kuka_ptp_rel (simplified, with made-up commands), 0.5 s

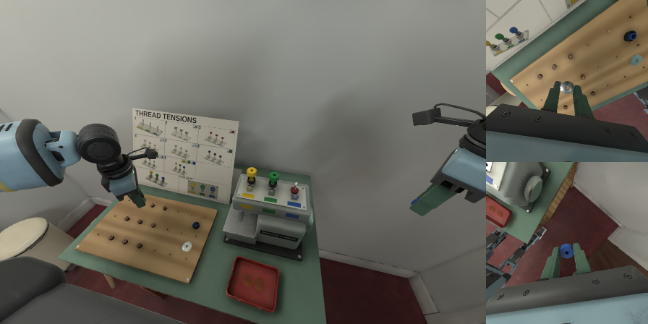R joints 125 55 -74 113 102 -108 -168, 449 -267 252, 1 0 -100, 75 -66 0, 25. L joints 137 77 -116 118 90 -81 -5, 419 395 92, 0 0 -100, -72 -70 0, 25. Torso joints 388. Base. Head 13 41. Camera 203 19 506, 73 17 -66, 23 -97 0

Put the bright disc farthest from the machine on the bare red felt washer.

R: PTP_REL {A1 0.27, A2 -0.05, A3 0.15, A4 -0.06, A5 0.18, A6 -0.21, A7 0.06}
R: GRIP(18.4)
L: PTP_REL {A1 4.98, A2 -15.34, A3 3.84, A4 1.13, A5 8.89, A6 -2.70, A7 28.07}
L: GRIP(21.9)
SET_torso({t1 -1.7})
